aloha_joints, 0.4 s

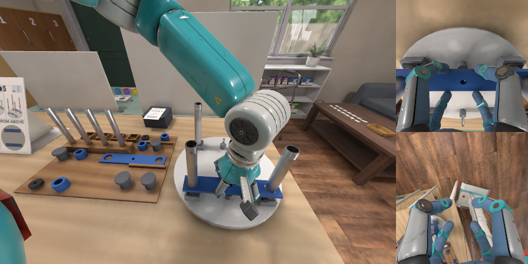R joints 57 107 -41 130 -67 91 72, 299 -401 1191, 0 0 -100, -87 49 0, 46, tips 0 -30 123, 30 0 123, 0 30 123, -30 0 123. L joints 79 24 -106 102 -116 64 -94, 363 77 867, 14 7 -99, -95 31 -11, 57, tips 0 36 122, 36 0 122, 0 -35 123, -35 0 123. Torso joints 566. Base. Head 32 36. Camera 150 46 1176, 69 43 -59, 53 -85 0
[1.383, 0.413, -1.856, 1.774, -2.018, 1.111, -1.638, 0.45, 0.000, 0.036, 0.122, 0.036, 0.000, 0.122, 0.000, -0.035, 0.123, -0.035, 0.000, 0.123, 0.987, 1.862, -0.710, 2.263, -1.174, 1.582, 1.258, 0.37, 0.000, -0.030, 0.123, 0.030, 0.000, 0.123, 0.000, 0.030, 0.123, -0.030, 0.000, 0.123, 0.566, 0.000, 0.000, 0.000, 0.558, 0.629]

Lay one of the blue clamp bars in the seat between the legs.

[1.365, 0.399, -1.866, 1.745, -2.031, 1.099, -1.644, 0.34, 0.000, 0.020, 0.118, 0.013, 0.000, 0.115, 0.000, -0.013, 0.115, -0.012, 0.000, 0.115, 0.987, 1.863, -0.710, 2.263, -1.174, 1.582, 1.258, 0.37, 0.000, -0.030, 0.123, 0.030, 0.000, 0.123, 0.000, 0.030, 0.123, -0.030, 0.000, 0.123, 0.566, 0.000, 0.000, 0.000, 0.558, 0.629]
